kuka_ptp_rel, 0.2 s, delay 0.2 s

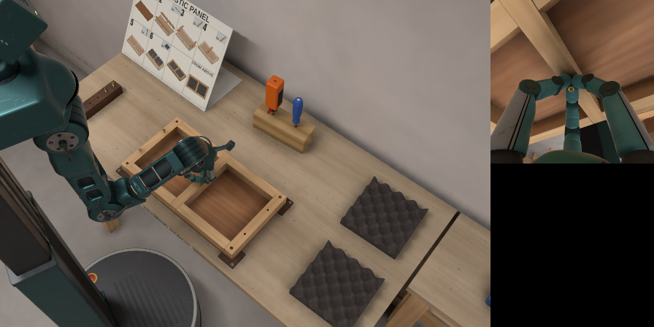R joints 10 -4 126 34 -98 132, 374 11 63, 0 0 -100, -64 -77 0, 3, tips 0 -11 152, 7 4 153, -9 5 153. Torso joints 750. Base. Camera 101 -745 1351, 26 48 -84, 87 -48 0

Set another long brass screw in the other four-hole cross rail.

GRIP(23.6)
SET_thumb({thumb_x 0.0, thumb_y -1.9, thumb_z 0.0})
SET_index({index_x 2.3, index_y 1.1, index_z 0.0})
SET_middle({middle_x -1.6, middle_y 0.6, middle_z 0.0})
